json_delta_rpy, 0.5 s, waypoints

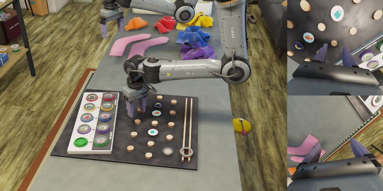R 490 -188 237, 0 0 -100, 57 82 0, 94. L 309 212 73, 0 0 -100, 72 70 0, 49. Base. Camera 120 1257 859, 13 -82 -56, -99 -15 -1

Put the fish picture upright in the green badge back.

{"right": {"position": {"x": 0.1, "y": -0.1, "z": 0.1}, "rotation": {"roll": 0.0, "pitch": -0.1, "yaw": 0.0}}, "left": {"position": {"x": -71.9, "y": -62.8, "z": -18.6}, "rotation": {"roll": -0.3, "pitch": 0.0, "yaw": -3.9}}, "base": {"forward": 0.0, "left": 0.1, "turn_left": 0.0}}
